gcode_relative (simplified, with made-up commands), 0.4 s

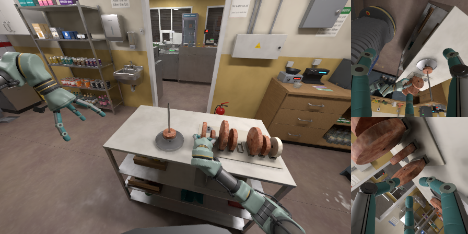R 610 -180 135, 84 -26 -47, 7 92 -39, 46, tips 0 -31 146, 27 16 147, -27 15 147. L 545 351 332, -1 -38 -93, 76 59 -25, 142, tips 0 82 147, 71 -41 147, -71 -41 147. Base. Camera 115 -3 649, 82 -4 -57, -5 -100 0

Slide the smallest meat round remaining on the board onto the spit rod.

T1 G91 G1 X-10.8 Y-34.0 Z10.9 A13.2 B2.4 C-10.0 S46.3
